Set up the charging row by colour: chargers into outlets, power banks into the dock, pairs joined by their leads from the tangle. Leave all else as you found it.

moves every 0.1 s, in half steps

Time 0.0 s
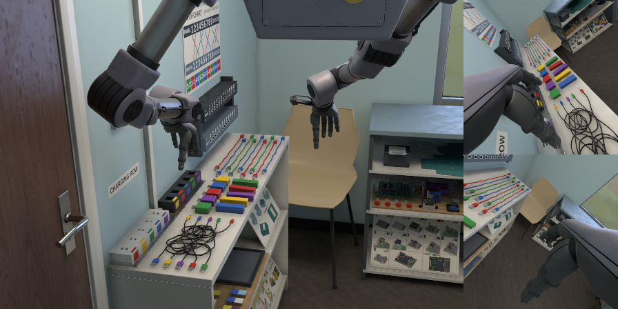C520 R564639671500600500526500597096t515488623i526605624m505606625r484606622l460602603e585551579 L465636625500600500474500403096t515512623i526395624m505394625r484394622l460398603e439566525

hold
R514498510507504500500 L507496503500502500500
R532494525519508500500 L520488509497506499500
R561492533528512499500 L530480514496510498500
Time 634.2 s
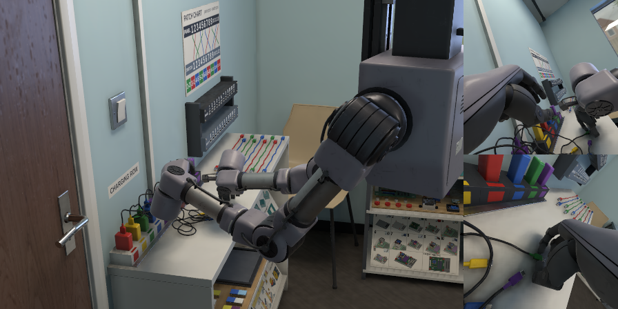C520 R489695670499600503490497599004t516532608i522560610m505543574r489540566l473538559e559636600 L466651624522556580511580441024t521472625i522434625m505434625r489467567l474468561e521645524

Rt500502500i500495500
Rt500502500i500495500
Rt500500501i500497500
Rt500500499i500498498m500500499
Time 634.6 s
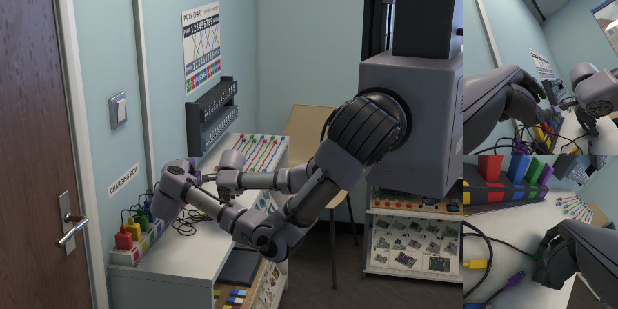C520 R489695670499600503490497599001t516533608i522556610m505543574r489540566l473538559e559636600 L466651624522556580511580441024t521472625i522434625m505434625r489467567l474468561e521645524

Rt501503498i500497497m500500497r500500497l500500497
hold
Rt500504499i499496499m500500497r500500497
R500500500m500500497r500500497l500500498
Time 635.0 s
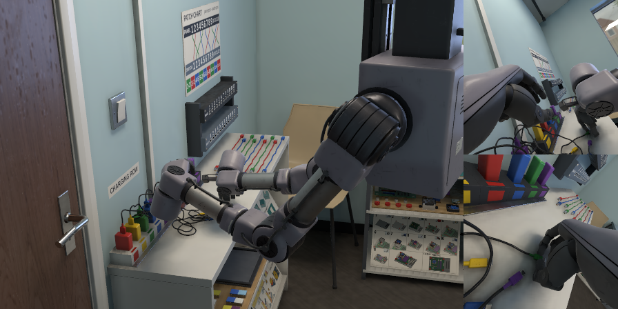C520 R489696670499600503490497600000t516534607i522555609m505543572r489540563l473538556e559636600 L466651624522556580511580441024t521472625i522434625m505434625r489467567l474468561e521645524

Rm500500497l500500498
Rm500500497r500500497l500500498
R500492500
R500482500m500500497r500501498l500501498
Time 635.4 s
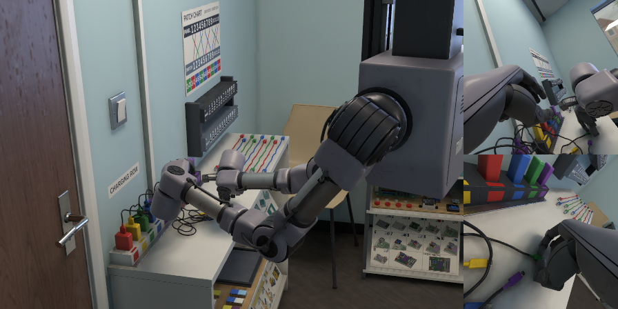C520 R489695670499600502490497600000t515534608i522555610m505543568r489540559l473538554e559636600 L466651624522556580511580441024t521472625i522434625m505434625r489467567l474468561e521645524

R499472498
R498466497497498499500
R493464488488496500500t501504499m500501499r500501499l500501499
R486464481481494500500
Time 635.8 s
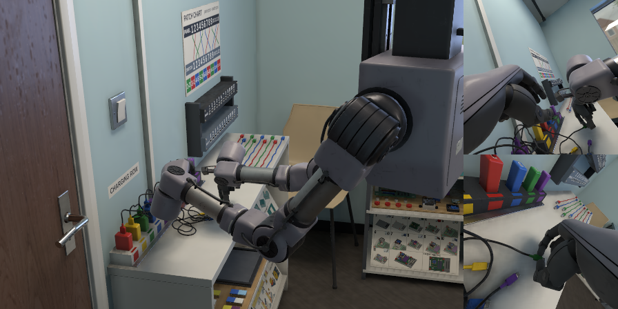C520 R488688669499600499489501599000t515534608i522555610m505544565r488541558l473539552e559636599 L466651624522556580511580441024t521472625i522434625m505434625r489467567l474468561e521645524

R480466472474490500500
R478468469472486501500
R479472471477486500500
R483476473481488500500
